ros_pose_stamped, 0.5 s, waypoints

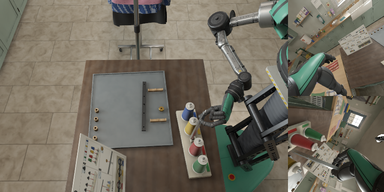R 434 70 241, 94 -6 -34, 7 100 1, 7, tips 15 35 124, 23 57 125, 6 57 125, -9 41 58, -20 38 54. L 416 502 564, 1 1 -100, -100 0 -1, 96, tips 15 12 123, 21 -106 124, 4 -106 125, -13 -107 122, -28 -104 102. Base. Camera 730 469 1109, -9 -53 -84, -98 18 -1
right_pose: {position: {x: 0.4345, y: 0.0704, z: 0.2413}, orientation: {x: 0.032, y: 0.819, z: -0.015, w: 0.573}}
right_gripper: {position: 0.0070}
right_thumb: {thumb_x: 0.0151, thumb_y: 0.0349, thumb_z: 0.1242}
right_index: {index_x: 0.0230, index_y: 0.0570, index_z: 0.1251}
right_middle: {middle_x: 0.0060, middle_y: 0.0569, middle_z: 0.1249}
right_ring: {ring_x: -0.0095, ring_y: 0.0409, ring_z: 0.0582}
right_little: {little_x: -0.0204, little_y: 0.0381, little_z: 0.0544}
left_pose: {position: {x: 0.4161, y: 0.5025, z: 0.5640}, orientation: {x: -0.707, y: 0.707, z: 0.000, w: 0.005}}
left_gripper: {position: 0.0960}
left_thumb: {thumb_x: 0.0150, thumb_y: 0.0120, thumb_z: 0.1231}
left_index: {index_x: 0.0211, index_y: -0.1057, index_z: 0.1242}
left_middle: {middle_x: 0.0040, middle_y: -0.1062, middle_z: 0.1253}
left_ring: {ring_x: -0.0125, ring_y: -0.1069, ring_z: 0.1215}
left_little: {little_x: -0.0281, little_y: -0.1044, little_z: 0.1022}
base: {forward: 0.0000, left: 0.0000, turn_left: 0.000}

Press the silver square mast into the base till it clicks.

right_pose: {position: {x: 0.4338, y: 0.0700, z: 0.2302}, orientation: {x: 0.029, y: 0.830, z: -0.013, w: 0.556}}
right_gripper: {position: 0.0000}
right_thumb: {thumb_x: 0.0170, thumb_y: 0.0514, thumb_z: 0.1186}
right_index: {index_x: 0.0217, index_y: 0.0490, index_z: 0.1221}
right_middle: {middle_x: 0.0055, middle_y: 0.0499, middle_z: 0.1215}
right_ring: {ring_x: -0.0096, ring_y: 0.0411, ring_z: 0.0577}
right_little: {little_x: -0.0198, little_y: 0.0380, little_z: 0.0546}
left_pose: {position: {x: 0.4159, y: 0.5025, z: 0.5641}, orientation: {x: -0.707, y: 0.707, z: 0.000, w: 0.005}}
